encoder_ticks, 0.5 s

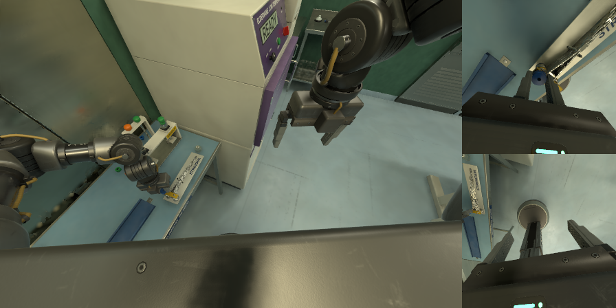R joints 128 32 -89 141 -76 36 -156, 340 -184 1337, 0 0 -100, 0 -100 0, 110. L joints 69 45 -102 116 -71 -25 164, 384 287 957, 0 0 -100, 9 -100 0, 27. Torso joints 941. Camera 121 -3 1625, 55 -3 -83, -6 -100 0
3502,2409,1036,3651,1182,2458,274,110,2831,2557,886,3368,1235,1762,3913,27,941

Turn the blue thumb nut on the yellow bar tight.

3502,2410,1036,3651,1181,2458,273,110,2858,2549,844,3369,1260,1769,3202,19,941
